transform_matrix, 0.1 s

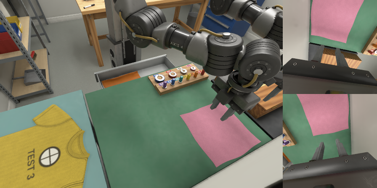R 641 -73 1000, 0 0 -100, 99 -17 0, 38. L 677 127 1000, 0 0 -100, -99 17 0, 38. Base. Camera 714 -448 1406, -52 38 -76, 57 82 2
right matrix: 0.171 0.985 0.000 0.641 0.985 -0.171 0.004 -0.073 0.003 -0.001 -1.000 1.000; gripper: 0.038
left matrix: -0.171 -0.985 -0.004 0.677 -0.985 0.171 -0.001 0.127 0.002 0.004 -1.000 1.000; gripper: 0.038
base: 0.000 0.000 0.000

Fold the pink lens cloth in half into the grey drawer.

right matrix: 0.171 0.985 -0.001 0.641 0.985 -0.171 0.004 -0.073 0.004 -0.001 -1.000 0.994
left matrix: -0.171 -0.985 -0.004 0.676 -0.985 0.171 -0.001 0.127 0.002 0.004 -1.000 0.993
